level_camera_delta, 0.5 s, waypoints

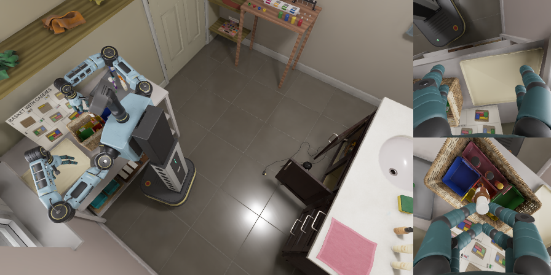R -806 1165 796, 0 100 1, -5 1 -100, 13, tips 19 -14 130, 19 15 131, -19 6 128, -19 -6 128. L -845 1188 412, -3 100 4, -76 0 -66, 112, tips 19 66 131, 19 -66 131, -19 -66 131, -19 66 131. Base. Camera 2210, -3 90 44, 100 3 0

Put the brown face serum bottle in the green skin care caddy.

R455550410499513500487t500511496i500482492m500492496r500508496 L500500500501502500500i500500500m500500500r500500500 B500499500
